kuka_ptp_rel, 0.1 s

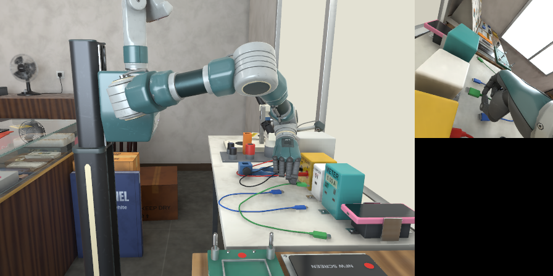R joints 106 24 -125 94 -89 107 -13, 513 -187 39, -1 -17 -99, -23 -96 17, 0, tips 15 41 107, 19 53 108, 7 45 64, -10 43 57, -22 41 52. Torso joints 584. Base. Camera 233 -970 358, 5 97 -22, 100 -5 1

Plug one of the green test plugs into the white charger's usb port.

SET_thumb({thumb_x 0.0, thumb_y 1.0, thumb_z -1.0})
